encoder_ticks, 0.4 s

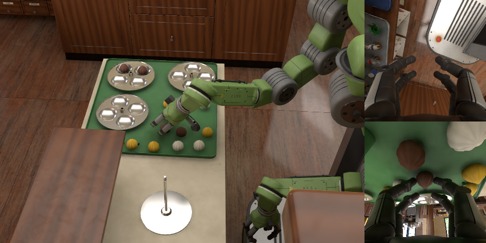R joints -33 -1 52 62 112 114 105, 581 -19 856, 51 -26 -82, 45 89 0, 32, tips 18 -24 147, 18 24 147, -18 21 146, -18 -21 146. L joints -4 -48 28 92 25 -86 49, 213 188 560, 0 0 -100, -94 -34 0, 39, tips 18 27 147, 18 -27 147, -18 -27 147, -18 27 147. Torso joints 636. Base. Camera 397 997 1889, 8 -70 -71, -99 -12 1
1669,2035,2641,2753,3324,3348,3246,32,18,-24,147,18,24,147,-18,21,146,-18,-21,146,1998,1505,2366,3096,2333,1070,2607,39,18,27,147,18,-27,147,-18,-27,147,-18,27,147,636,0,0,2048

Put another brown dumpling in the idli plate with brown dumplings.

1669,2035,2641,2753,3324,3348,3246,35,18,-26,146,18,25,147,-18,13,146,-18,-15,146,1998,1505,2366,3096,2333,1070,2607,39,18,28,147,18,-28,147,-18,-28,147,-18,28,147,636,0,0,2048
